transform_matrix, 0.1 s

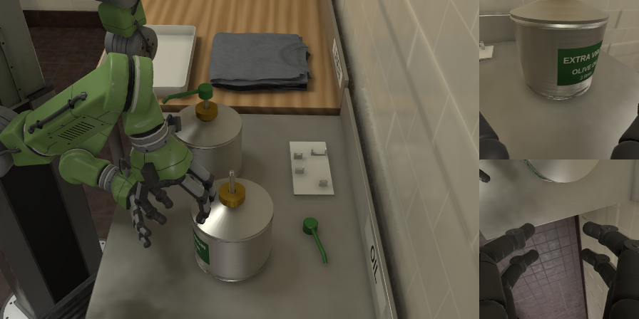R 501 16 286, 23 10 -97, 85 46 25, 54, tips 18 -35 146, 18 35 146, -18 35 146, -18 -35 146. L 349 127 86, 94 30 -18, 30 -95 0, 126, tips 19 101 127, 18 -101 129, -18 -102 129, -18 103 128. Base. Camera 939 -363 938, -47 56 -68, 77 64 0
right matrix: -0.475 0.849 0.230 0.501 0.880 0.464 0.104 0.016 -0.018 0.252 -0.967 0.286; gripper: 0.054; thumb: 0.018 -0.035 0.146; index: 0.018 0.035 0.146; middle: -0.018 0.035 0.146; ring: -0.018 -0.035 0.146
left matrix: 0.167 0.301 0.939 0.349 0.054 -0.954 0.296 0.127 0.985 0.001 -0.175 0.086; gripper: 0.126; thumb: 0.019 0.101 0.127; index: 0.018 -0.101 0.129; middle: -0.018 -0.102 0.129; ring: -0.018 0.103 0.128
base: 0.000 0.000 0.000

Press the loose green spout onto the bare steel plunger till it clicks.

right matrix: -0.386 0.861 0.330 0.510 0.922 0.376 0.095 -0.043 -0.042 0.341 -0.939 0.282; ring: -0.018 -0.034 0.147
left matrix: 0.167 0.301 0.939 0.350 0.055 -0.954 0.296 0.127 0.984 0.002 -0.176 0.085; thumb: 0.019 0.100 0.127; index: 0.018 -0.102 0.128; ring: -0.018 0.102 0.128
